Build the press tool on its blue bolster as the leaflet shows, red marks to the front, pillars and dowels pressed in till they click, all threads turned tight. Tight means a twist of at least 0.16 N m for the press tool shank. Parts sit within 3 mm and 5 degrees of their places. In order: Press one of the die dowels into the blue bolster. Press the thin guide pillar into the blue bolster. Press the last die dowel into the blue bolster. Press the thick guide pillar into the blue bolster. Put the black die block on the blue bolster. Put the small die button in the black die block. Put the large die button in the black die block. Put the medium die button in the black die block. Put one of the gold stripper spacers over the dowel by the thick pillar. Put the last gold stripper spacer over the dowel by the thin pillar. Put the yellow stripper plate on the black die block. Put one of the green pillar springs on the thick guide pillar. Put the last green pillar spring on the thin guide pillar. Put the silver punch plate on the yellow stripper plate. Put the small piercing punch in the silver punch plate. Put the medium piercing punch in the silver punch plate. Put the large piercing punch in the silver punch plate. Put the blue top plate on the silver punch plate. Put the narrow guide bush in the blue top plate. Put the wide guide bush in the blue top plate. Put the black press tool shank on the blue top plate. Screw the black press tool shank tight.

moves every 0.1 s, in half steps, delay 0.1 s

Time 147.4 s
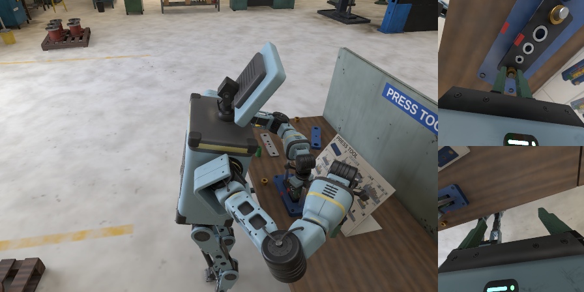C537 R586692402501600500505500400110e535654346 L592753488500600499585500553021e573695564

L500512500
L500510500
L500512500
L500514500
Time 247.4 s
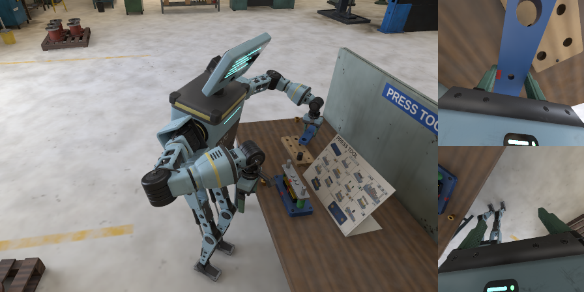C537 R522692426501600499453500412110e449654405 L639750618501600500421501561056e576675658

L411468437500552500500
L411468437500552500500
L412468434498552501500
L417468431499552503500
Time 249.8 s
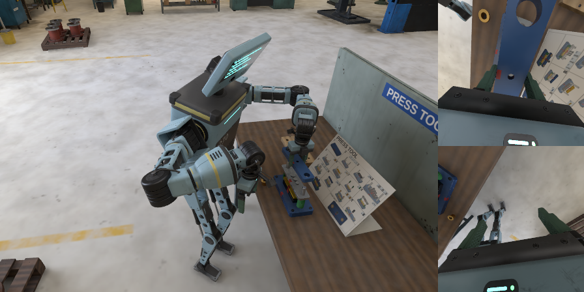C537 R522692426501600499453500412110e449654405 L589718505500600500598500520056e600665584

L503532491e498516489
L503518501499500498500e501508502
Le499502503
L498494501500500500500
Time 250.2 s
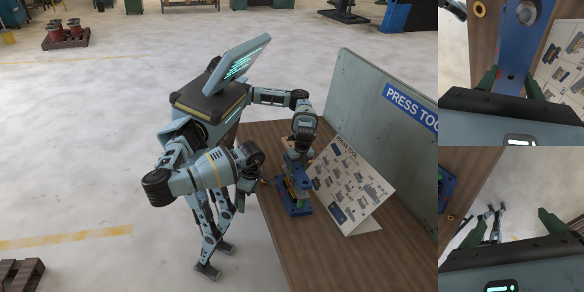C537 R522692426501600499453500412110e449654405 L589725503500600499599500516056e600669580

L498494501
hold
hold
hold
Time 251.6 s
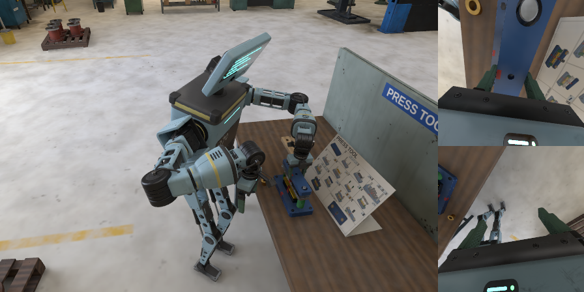C537 R522692426501600499453500412110e449654405 L590735503500600500599500516056e599675580

hold
L498496501
hold
L499500503501500502500
L498502501
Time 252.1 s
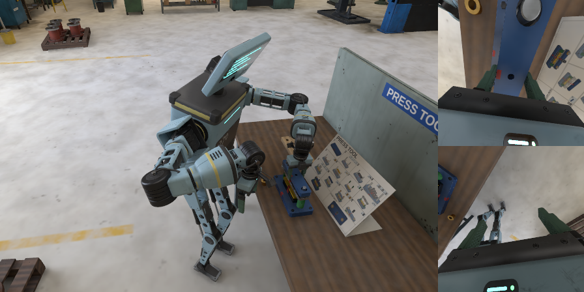C537 R522692426501600499453500412110e449654405 L590735502500600500599500516056e599675579

L498504501
L500506500
L500508500
L500504500
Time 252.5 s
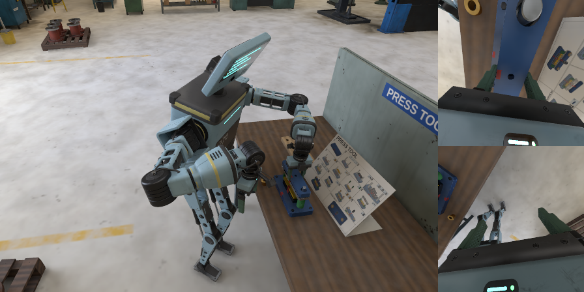C537 R522692426501600499453500412110e449654405 L589737503499600500599501516056e599676579

L498502501
L500502500
hold
hold
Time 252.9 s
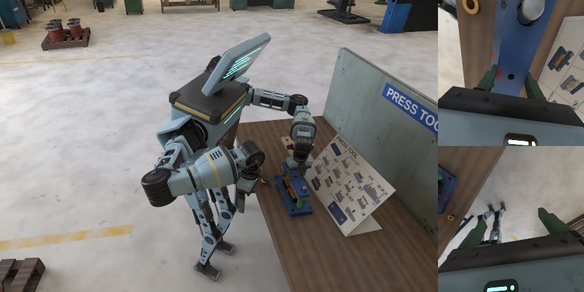C537 R522692426501600499453500412110e449654405 L590738503499600500599501516056e599677579

hold
L498500501
L500502500500500500510
L500500500500500500509
hold
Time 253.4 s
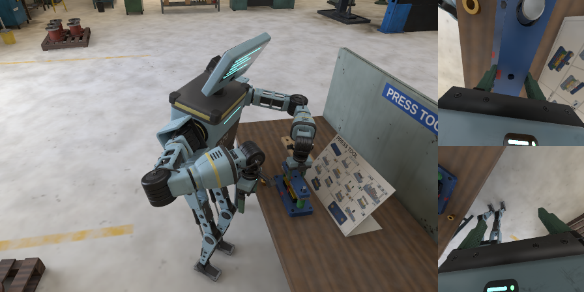C537 R522692426501600499453500412110e449654405 L589738503499600500599501516063e599677579

hold
L500498500
L498486501
L498468501e504478502
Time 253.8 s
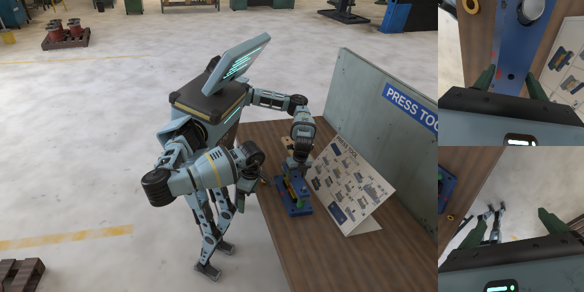C537 R522692426501600499453500412110e449654405 L589738503499600500599501516065e599677579

L501444502e504466502
L496434505501494502500e503462505
L464450522500468500500
L430482543500438500500
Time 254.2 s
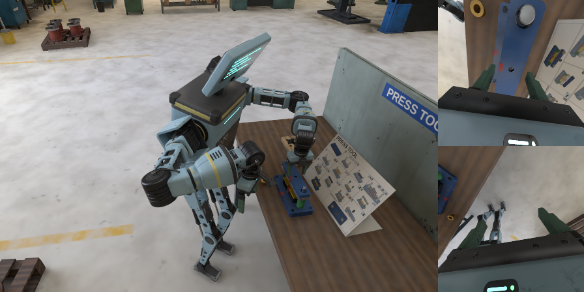C537 R522692426501600499453500412110e449654405 L589728503499600500598501518065e600671580

L418502554500426500500
L418512554500424500500
L420526552500426500500e504512519
L423538550500428500500e502518513
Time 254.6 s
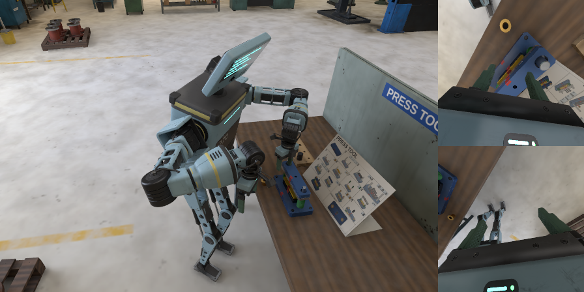C537 R522692426501600499453500412110e449654405 L573727513500600499578501562065e601671586

L433558543501436502500
L444578536501448502488
L463594523501466502500
L481596511500484500500
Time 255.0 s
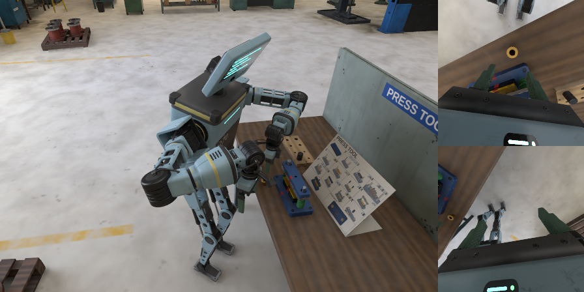C537 R521692426501600499453500412110e449654405 L559739523500600499542501591065e601678588

L495576503500494500500
L498550501
L500524500
L500508500
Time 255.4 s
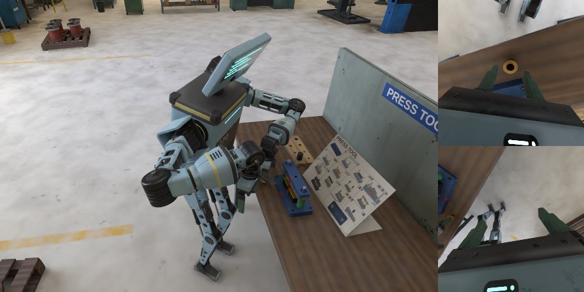C537 R522692426501600499453500412110e449654405 L556755524500600500535501594053e599688588

hold
L500500500
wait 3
L502510499
L501522497
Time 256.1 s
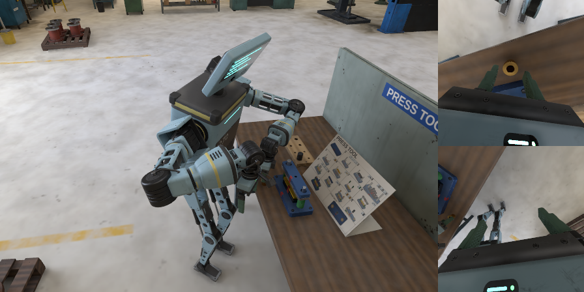C537 R522692426501600499453500412110e449654405 L556756524500600499535501594053e599689588

L499528498
L500526500501500497500
L502516499
hold
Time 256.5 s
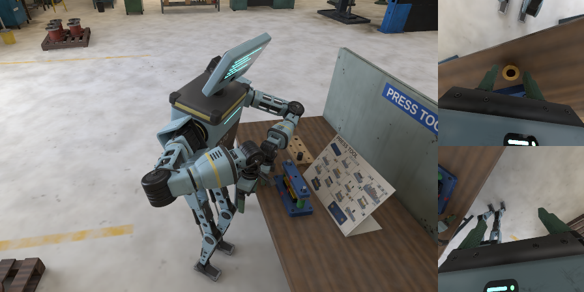C537 R522692426501600499453500412110e449654405 L557762524501600500535500594053e598692587

L500500500
L498500501498500501471
hold
hold
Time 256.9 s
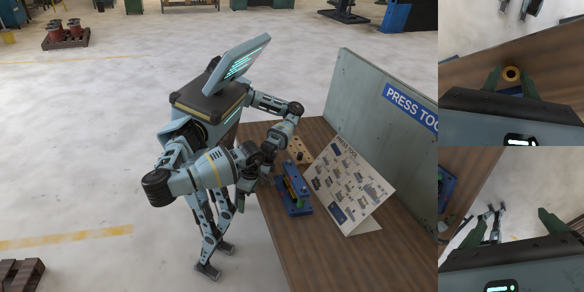C537 R522692426501600499453500412110e449654405 L556762524500600499535501594036e598692588

hold
L502498499500500500490
L502484499500500500490
L502466499
L506436491500498500500
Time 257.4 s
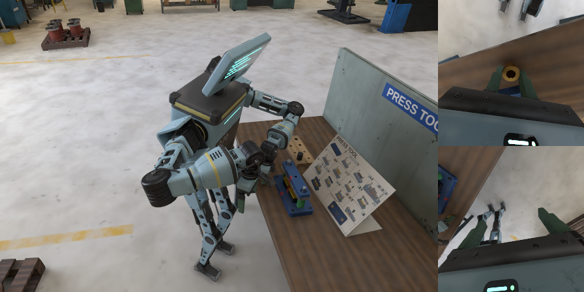C537 R522692426501600499453500412110e449654405 L557761524500600499535501594035e598692588

L514414481502494499500e511446488
L527404465502488499500e508438480
L539410451501484502500e503446476
L551422436501480502500e500456468
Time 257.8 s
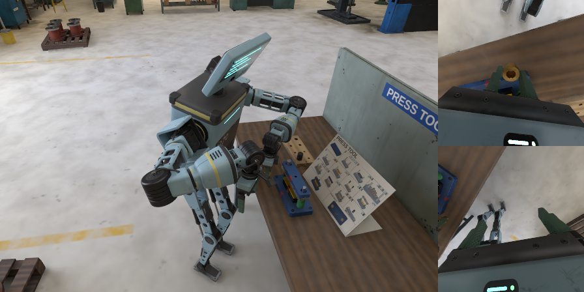C537 R521692426501600499453500412110e449654405 L560744520501600500531500595035e600682585

L557434427500476500500e497464461
L561440422499476498500e492466457
L564440423499476498500
L564440423499474498500
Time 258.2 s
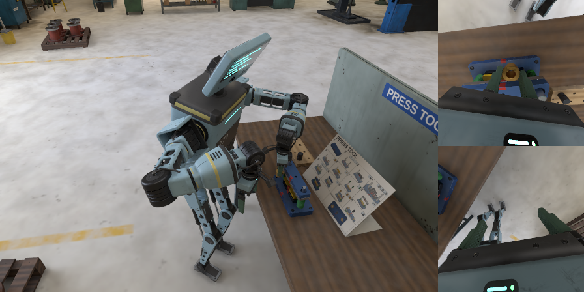C537 R522692426501600499453500412110e449654405 L571729505500600500515500599035e599673577

L562444424500474500500
L562442424500474500500
L559450426499476498500
L549480437499480498500
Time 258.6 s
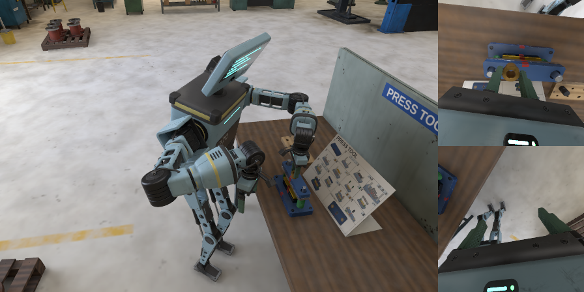C537 R522692426501600499453500412110e449654405 L584717489499600500496500600035e595667565

L539512454499484498500
L522532475
L509534492499496498500e498512494
L502524499e500504500
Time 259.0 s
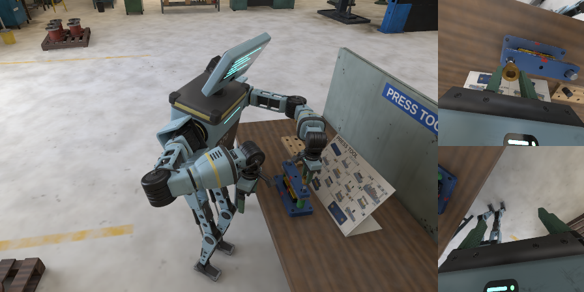C537 R522692426501600499453500412110e449654405 L592717478499600500484500599035e590667556

hold
hold
hold
hold
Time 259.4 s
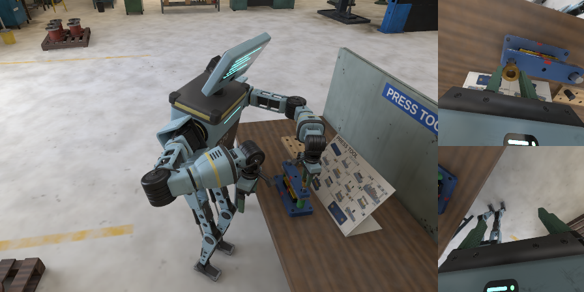C537 R521692426501600499453500412110e449654405 L593720478500600499484501599035e590667556

hold
hold
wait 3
L503504501
L501506502
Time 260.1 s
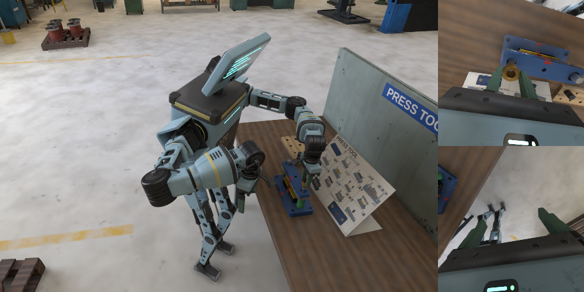C537 R522692426501600499453500412110e449654405 L593720478500600499484500599035e590667556

L501510502
L500510500
L500510500
L500510500
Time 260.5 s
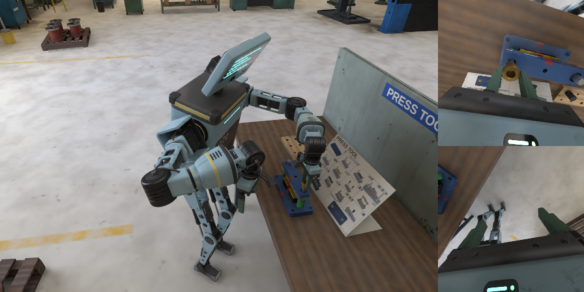C537 R522692426501600499453500412110e449654405 L593722478500600500484500599035e590669556

L500510500
L500510500
L500510500
L500512500
